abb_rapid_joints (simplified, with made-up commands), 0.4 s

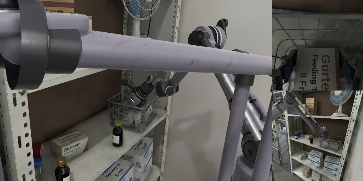R joints 19 50 136 30 62 129, 650 -118 43, 59 26 -76, 40 -92 0, 78. Camera -124 511 500, 69 -64 -33, -67 -74 4
MoveAbsJ [19.3,50.4,136.2,30.0,61.6,129.5], v10, fine, tool0;
g_MoveTo 77.9;

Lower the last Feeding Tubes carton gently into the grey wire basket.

MoveAbsJ [19.9,48.3,134.3,30.9,62.0,128.3], v30, fine, tool0;
